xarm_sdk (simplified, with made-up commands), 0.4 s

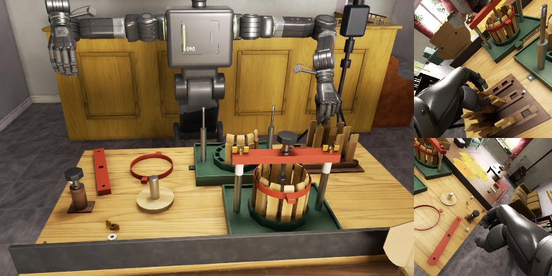R 410 -435 378, 0 0 -100, 97 25 0, 30, tips 15 24 124, 21 69 125, 4 69 125, -12 70 122, -28 72 109. L 402 431 174, 1 0 -100, -100 7 -1, 19, tips 15 -30 124, 23 -64 125, 6 -64 126, -10 -40 66, -22 -39 60. Base. Camera 1473 -76 674, -88 7 -46, 7 100 0
right.set_servo_cartesian([409.7, -434.7, 377.8, 180.0, 0.0, 104.4])
right.set_gripper_position(262)
right.move_thumb(15.0, 24.5, 124.1)
right.move_index(21.0, 69.3, 125.4)
right.move_middle(4.1, 69.0, 125.4)
right.move_ring(-12.4, 70.1, 121.7)
right.move_little(-27.6, 72.0, 109.0)
left.set_servo_cartesian([402.2, 431.0, 173.8, -179.7, 0.1, -94.1])
left.set_gripper_position(167)
left.move_thumb(14.8, -30.1, 124.3)
left.move_index(23.5, -63.9, 125.3)
left.move_middle(6.3, -64.0, 125.7)
left.move_ring(-9.8, -39.9, 66.0)
left.move_little(-21.6, -39.4, 59.6)
base.move(0.0, 0.0, 0.0)

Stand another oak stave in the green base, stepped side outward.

right.set_servo_cartesian([410.6, -435.0, 377.3, 180.0, 0.0, 104.4])
right.set_gripper_position(265)
right.move_thumb(15.1, 24.5, 124.1)
right.move_index(20.9, 68.5, 125.7)
right.move_little(-27.5, 72.2, 109.0)
left.set_servo_cartesian([396.4, 440.0, 158.9, -180.1, 0.1, -90.1])
left.move_thumb(14.9, -29.9, 124.3)
left.move_index(23.5, -63.3, 125.4)
left.move_middle(6.3, -63.9, 125.7)
left.move_ring(-9.9, -39.9, 66.1)
left.move_little(-21.4, -39.5, 59.6)
